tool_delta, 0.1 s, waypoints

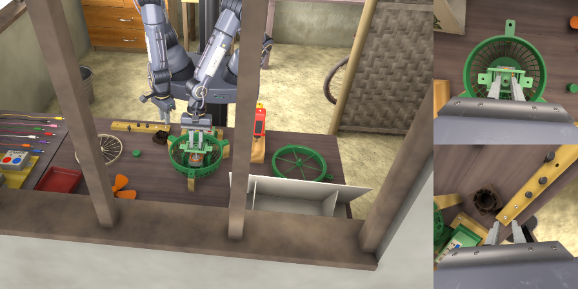R -209 1019 1252, 0 100 0, -67 0 74, 26. L -66 972 1044, -3 97 -26, -100 0 10, 21. Base. Camera 1085, 1 68 73, 100 -1 0

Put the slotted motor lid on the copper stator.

R500500499 L498500506500500500493 B500500500
